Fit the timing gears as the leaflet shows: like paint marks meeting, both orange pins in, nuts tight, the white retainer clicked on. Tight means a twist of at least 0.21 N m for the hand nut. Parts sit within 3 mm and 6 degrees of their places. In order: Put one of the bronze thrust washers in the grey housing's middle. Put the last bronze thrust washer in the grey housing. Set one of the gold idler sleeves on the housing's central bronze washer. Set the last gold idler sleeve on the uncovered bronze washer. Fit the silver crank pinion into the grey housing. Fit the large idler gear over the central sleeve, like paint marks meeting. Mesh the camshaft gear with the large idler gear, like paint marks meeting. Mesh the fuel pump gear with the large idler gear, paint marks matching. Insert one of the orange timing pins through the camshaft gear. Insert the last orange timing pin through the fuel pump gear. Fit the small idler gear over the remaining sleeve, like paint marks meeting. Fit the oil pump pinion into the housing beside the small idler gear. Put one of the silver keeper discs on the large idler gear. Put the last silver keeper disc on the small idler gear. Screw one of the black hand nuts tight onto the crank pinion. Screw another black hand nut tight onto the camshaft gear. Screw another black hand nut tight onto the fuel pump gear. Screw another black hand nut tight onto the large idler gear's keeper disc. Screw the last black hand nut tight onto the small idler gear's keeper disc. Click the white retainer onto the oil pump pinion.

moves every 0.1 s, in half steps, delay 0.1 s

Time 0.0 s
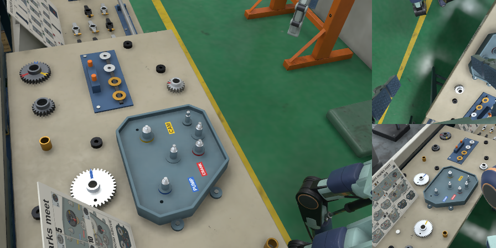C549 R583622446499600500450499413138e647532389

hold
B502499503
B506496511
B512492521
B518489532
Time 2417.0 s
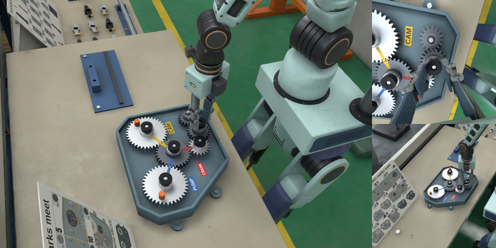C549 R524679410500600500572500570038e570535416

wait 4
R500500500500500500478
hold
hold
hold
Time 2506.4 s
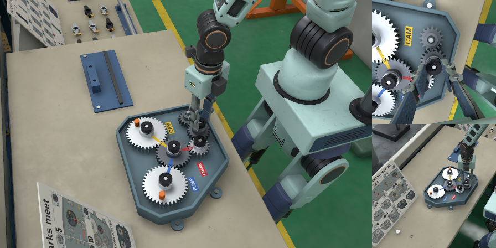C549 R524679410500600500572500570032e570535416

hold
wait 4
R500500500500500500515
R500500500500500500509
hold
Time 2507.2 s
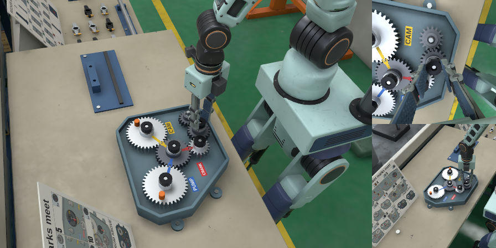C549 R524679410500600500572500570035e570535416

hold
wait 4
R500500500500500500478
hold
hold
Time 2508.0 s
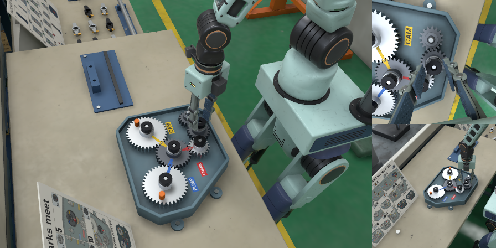C549 R524679410500600500572500570039e570535416

hold
hold
hold
hold
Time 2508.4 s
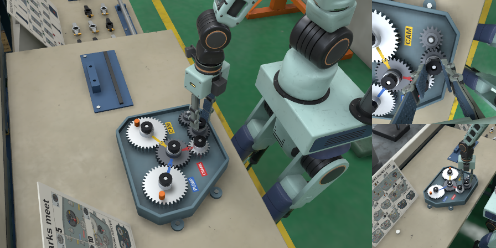C549 R524679410500600500572500570031e570535416

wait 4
R500500500500500500514
R500500500500500500509
hold
hold
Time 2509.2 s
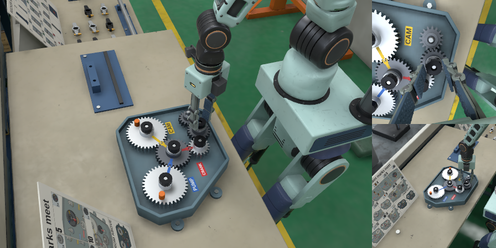C549 R524679410500600500572500570041e570535416

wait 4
R500500500500500500478
hold
hold
hold
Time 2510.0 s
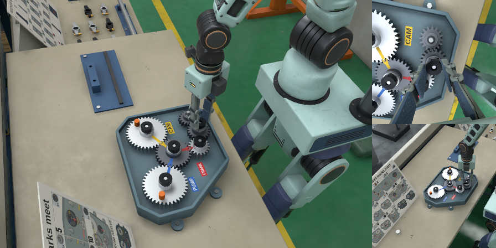C549 R524679410500600500572500570032e570535416

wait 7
R500500500500500500514
R500500500500500500509
hold
hold
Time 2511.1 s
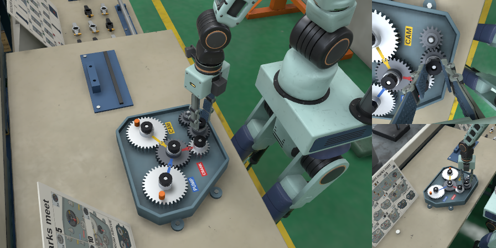C549 R524679410500600500572500570031e570535416

hold
hold
hold
hold
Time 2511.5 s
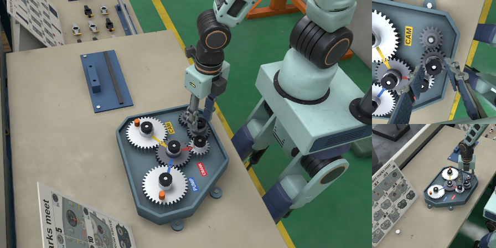C549 R524679410500600500572500570043e570535416

hold
hold
R500500500500500500478
hold
hold
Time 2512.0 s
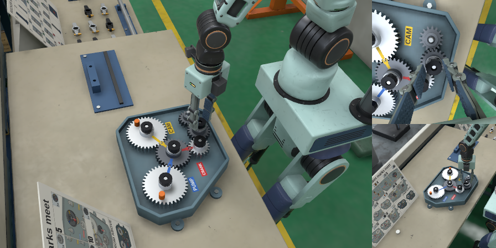C549 R524679410500600500572500570035e570535416

hold
hold
hold
hold
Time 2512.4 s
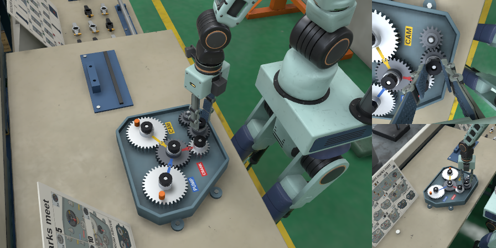C549 R524679410500600500572500570031e570535416

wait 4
R500500500500500500515
R500500500500500500509
hold
hold
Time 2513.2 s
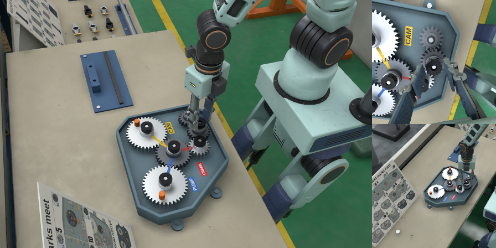C549 R524679410500600500572500570040e570535416

hold
hold
hold
hold
R500500500500500500478
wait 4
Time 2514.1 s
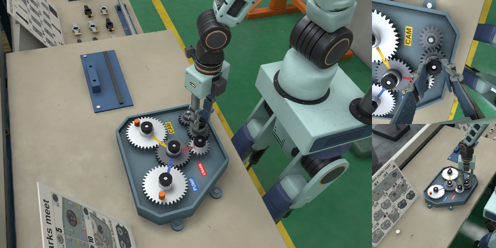C549 R524679410500600500572500570032e570535416

hold
hold
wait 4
R500500500500500500515
R500500500500500500509
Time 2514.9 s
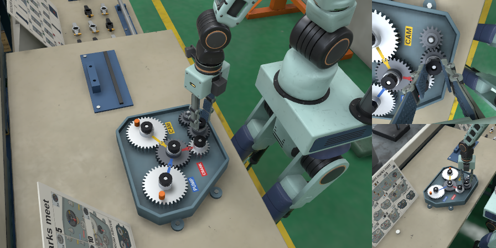C549 R524679410500600500572500570031e570535416

hold
hold
hold
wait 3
R500500500500500500478
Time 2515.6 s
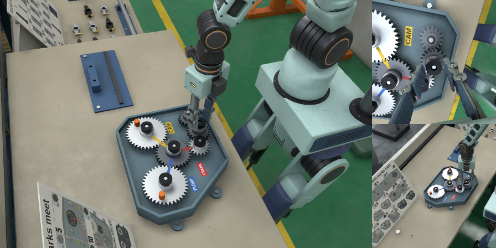C549 R524679410500600500572500570041e570535416

hold
hold
hold
hold
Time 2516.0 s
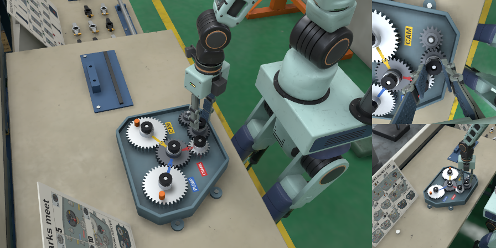C549 R524679410500600500572500570032e570535416

hold
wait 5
R500500500500500500515
R500500500500500500509
hold
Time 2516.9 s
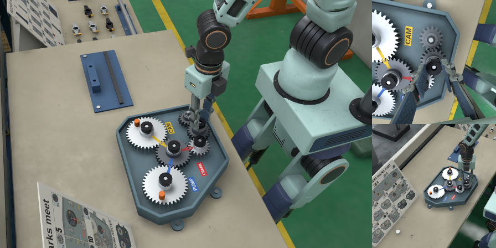C549 R524679410500600500572500570032e570535416

hold
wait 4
R500500500500500500478
hold
hold
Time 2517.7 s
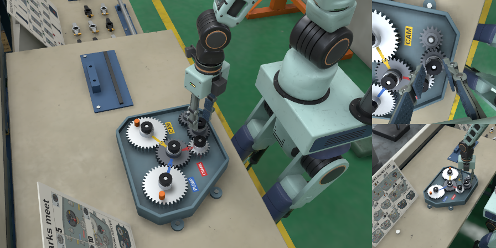C549 R524679410500600500572500570041e570535416

hold
hold
hold
hold
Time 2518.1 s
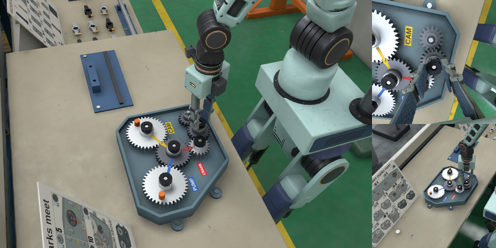C549 R524679410500600500572500570032e570535416

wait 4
R500500500500500500515
R500500500500500500509
hold
hold
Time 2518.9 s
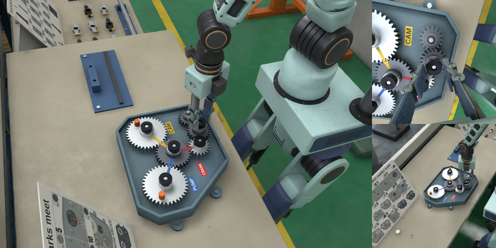C549 R524679410500600500572500570041e570535416

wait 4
R500500500500500500478
hold
hold
hold
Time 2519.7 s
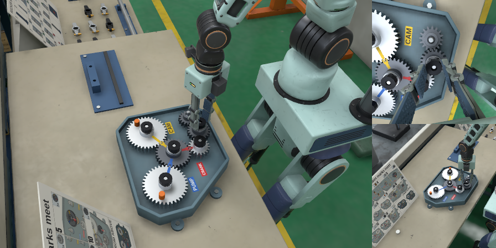C549 R524679410500600500572500570032e570535416

hold
hold
hold
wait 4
R500500500500500500514
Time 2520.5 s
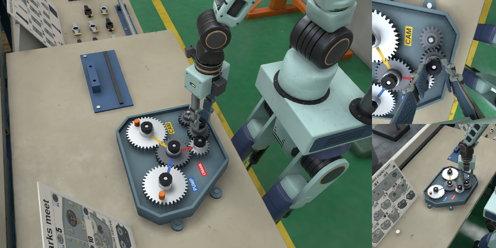C549 R524679410500600500572500570031e570535416

R500500500500500500509
hold
hold
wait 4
R500500500500500500478
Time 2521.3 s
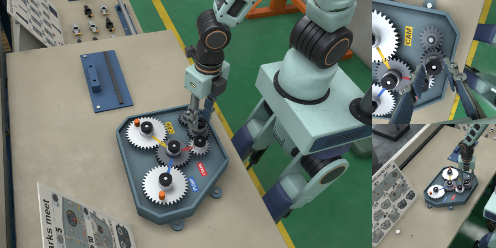C549 R524679410500600500572500570041e570535416

hold
hold
hold
hold
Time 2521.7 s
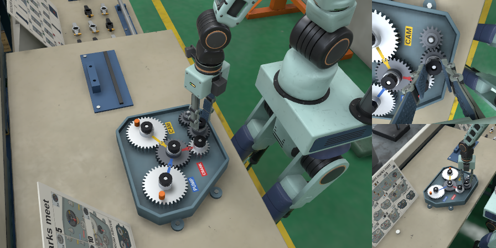C549 R524679410500600500572500570032e570535416

hold
hold
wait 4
R500500500500500500514
R500500500500500500509
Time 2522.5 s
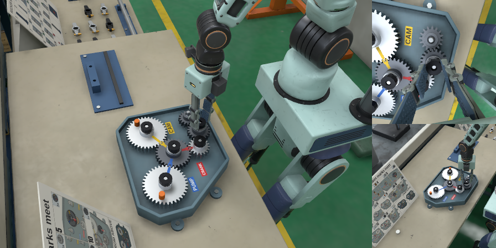C549 R524679410500600500572500570032e570535416

hold
hold
hold
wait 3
R500500500500500500478
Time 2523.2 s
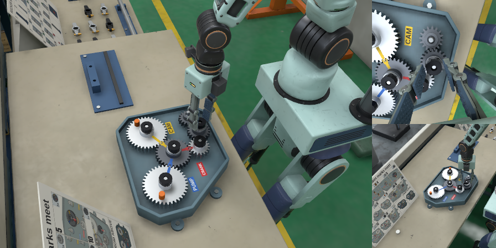C549 R524679410500600500572500570040e570535416

hold
hold
hold
hold
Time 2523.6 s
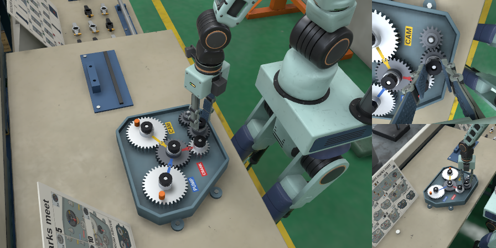C549 R524679410500600500572500570032e570535416

hold
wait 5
R500500500500500500515
R500500500500500500509
hold
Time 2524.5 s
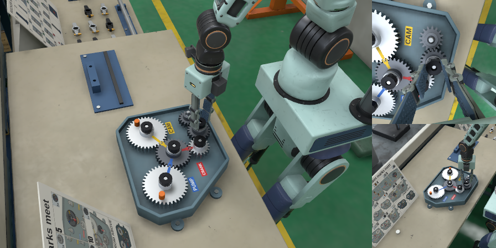C549 R524679410500600500572500570031e570535416

hold
hold
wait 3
R500500500500500500478
hold
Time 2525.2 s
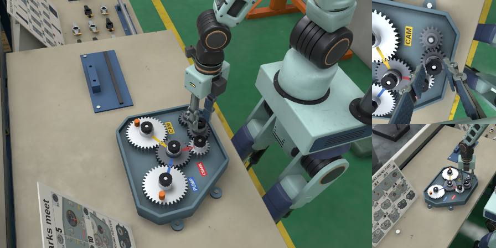C549 R524679410500600500572500570041e570535416

hold
hold
hold
hold
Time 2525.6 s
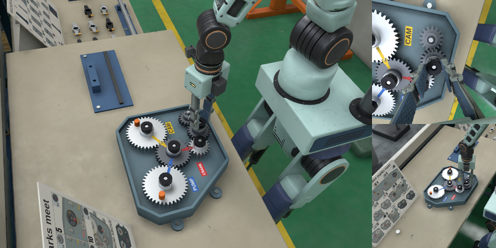C549 R524679410500600500572500570032e570535416

hold
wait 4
R500500500500500500514
R500500500500500500509
hold
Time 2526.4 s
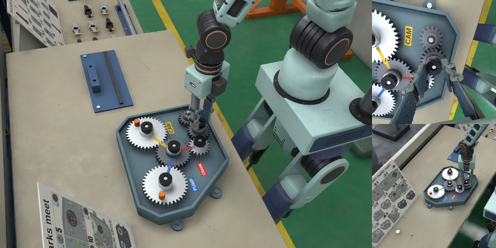C549 R524679410500600500572500570036e570535416

hold
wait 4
R500500500500500500478
hold
hold
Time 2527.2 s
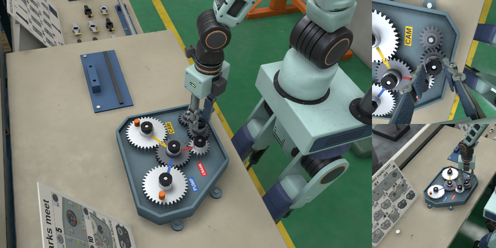C549 R524679410500600500572500570034e570535416

hold
hold
hold
hold
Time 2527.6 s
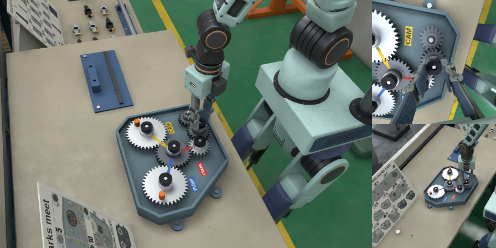C549 R524679410500600500572500570031e570535416

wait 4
R500500500500500500514
R500500500500500500509
hold
hold
hold
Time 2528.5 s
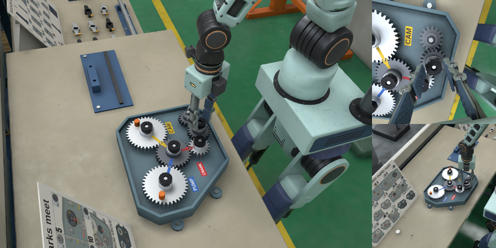C549 R524679410500600500572500570041e570535416

hold
hold
hold
R500500500500500500478
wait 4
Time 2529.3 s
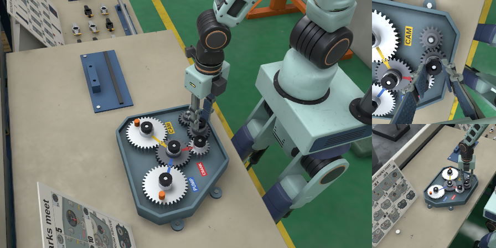C549 R524679410500600500572500570032e570535416

hold
hold
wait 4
R500500500500500500514
R500500500500500500509
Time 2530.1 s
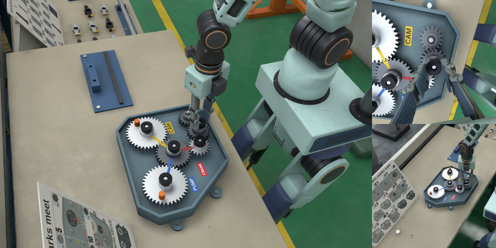C549 R524679410500600500572500570031e570535416

hold
hold
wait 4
R500500500500500500478
hold
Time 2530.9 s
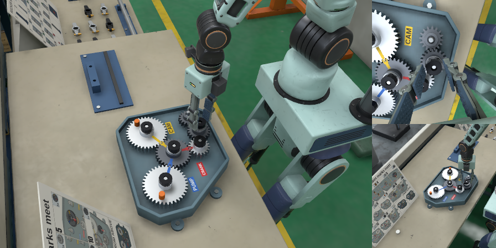C549 R524679410500600500572500570041e570535416

hold
hold
hold
hold
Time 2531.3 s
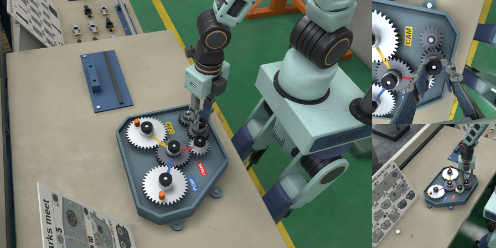C549 R524679410500600500572500570032e570535416

hold
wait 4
R500500500500500500514
R500500500500500500509
hold
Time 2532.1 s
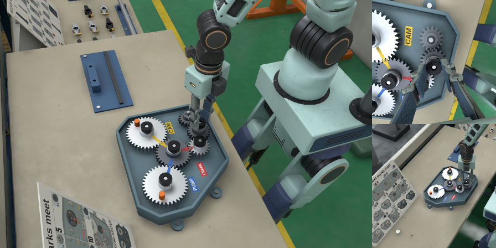C549 R524679410500600500572500570033e570535416

hold
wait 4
R500500500500500500478
hold
hold
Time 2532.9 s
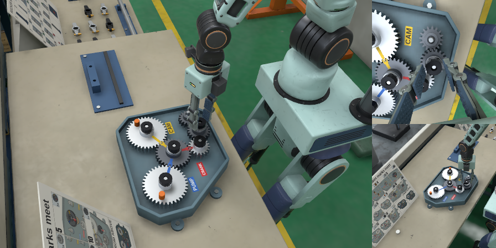C549 R524679410500600500572500570039e570535416

hold
hold
hold
hold
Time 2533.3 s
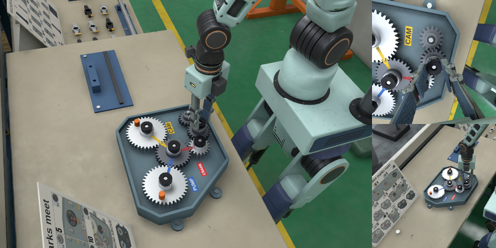C549 R524679410500600500572500570031e570535416

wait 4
R500500500500500500514
R500500500500500500509
hold
hold
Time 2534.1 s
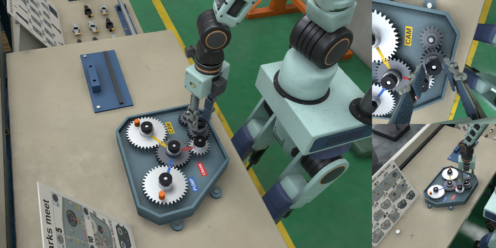C549 R524679410500600500572500570041e570535416

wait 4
R500500500500500500478
hold
hold
hold
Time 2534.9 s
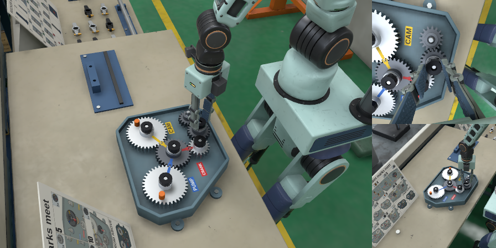C549 R524679410500600500572500570032e570535416

hold
hold
hold
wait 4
R500500500500500500514
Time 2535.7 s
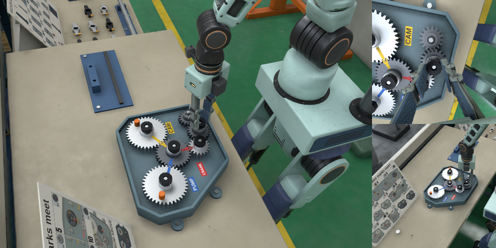C549 R524679410500600500572500570031e570535416

R500500500500500500509
hold
hold
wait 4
R500500500500500500478
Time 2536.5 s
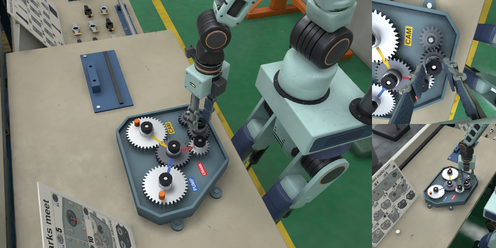C549 R524679410500600500572500570041e570535416

hold
hold
hold
hold
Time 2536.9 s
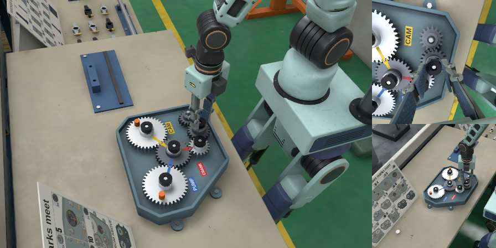C549 R524679410500600500572500570032e570535416

hold
hold
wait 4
R500500500500500500514
R500500500500500500509
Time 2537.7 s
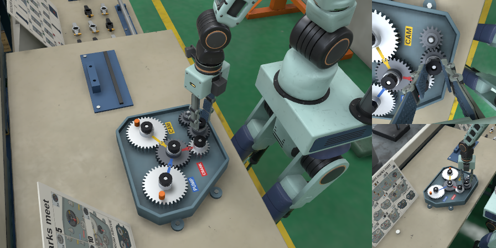C549 R524679410500600500572500570031e570535416

hold
hold
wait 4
R500500500500500500478
hold
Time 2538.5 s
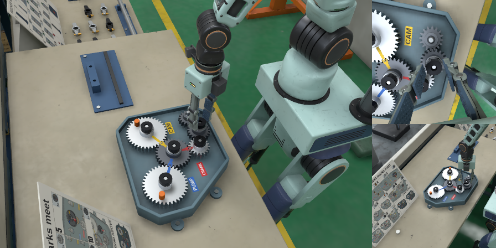C549 R524679410500600500572500570040e570535416

hold
hold
hold
hold
